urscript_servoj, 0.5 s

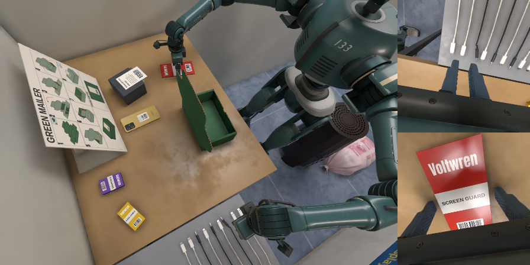R joints 71 48 -81 76 -101 82 -145, 531 -329 14, -1 0 -100, -14 -99 0, 101. L joints 91 57 -94 72 -89 87 -66, 532 417 123, 0 0 -100, 99 15 0, 18. Torso joints 427. Base. Camera 708 345 766, -20 -36 -91, -94 33 7
servoj([1.2318, 0.8399, -1.4147, 1.3190, -1.7629, 1.4254, -2.5224]) # right
rq_move(21) # right
servoj([1.5884, 0.9868, -1.6376, 1.2532, -1.5460, 1.5251, -1.1526]) # left
rq_move(212) # left
set_torso([0.427])
set_base([0.000, 0.000, 0.0000])

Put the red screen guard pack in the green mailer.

servoj([1.2300, 0.8379, -1.4154, 1.3166, -1.7633, 1.4232, -2.5234]) # right
rq_move(86) # right
set_base([0.000, 0.000, 0.0001])
